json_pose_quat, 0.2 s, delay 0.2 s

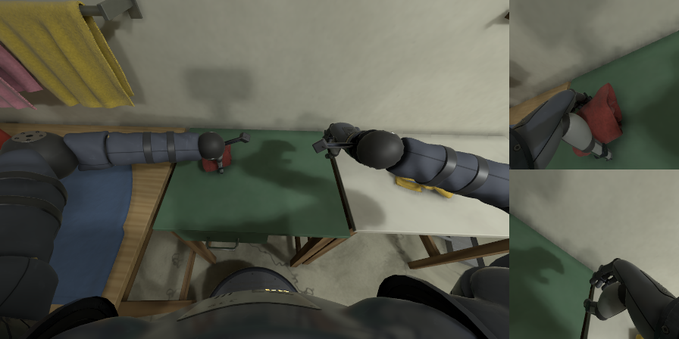R 490 -255 932, 26 -3 -96, 96 -11 26, 31, tips 15 24 124, 21 70 125, 4 70 125, -12 70 122, -28 72 110. L 562 113 818, 5 2 -100, -94 -33 -5, 95, tips 15 8 124, 21 -102 125, 4 -102 125, -13 -102 122, -28 -99 105. Base. Head -3 54. Camera 123 -5 1344, 59 -4 -81, -6 -100 0
{"right": {"position": [0.490, -0.255, 0.932], "rotation": [0.098, 0.739, 0.661, 0.089], "gripper": 0.031, "thumb": [0.015, 0.024, 0.124], "index": [0.021, 0.070, 0.125], "middle": [0.004, 0.070, 0.125], "ring": [-0.012, 0.070, 0.122], "little": [-0.028, 0.072, 0.110]}, "left": {"position": [0.562, 0.113, 0.818], "rotation": [0.021, -0.816, 0.578, -0.014], "gripper": 0.095, "thumb": [0.015, 0.008, 0.124], "index": [0.021, -0.102, 0.125], "middle": [0.004, -0.102, 0.125], "ring": [-0.013, -0.102, 0.122], "little": [-0.028, -0.099, 0.105]}, "base": [0.000, 0.000, 0.000], "head": [-0.060, 0.942]}

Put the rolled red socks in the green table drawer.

{"right": {"little": [-0.028, 0.072, 0.109]}, "left": {"position": [0.562, 0.113, 0.814], "gripper": 0.061, "thumb": [0.015, -0.011, 0.124], "index": [0.021, -0.082, 0.126], "middle": [0.004, -0.083, 0.125], "ring": [-0.013, -0.084, 0.122], "little": [-0.027, -0.079, 0.109]}, "head": [-0.057, 0.939]}
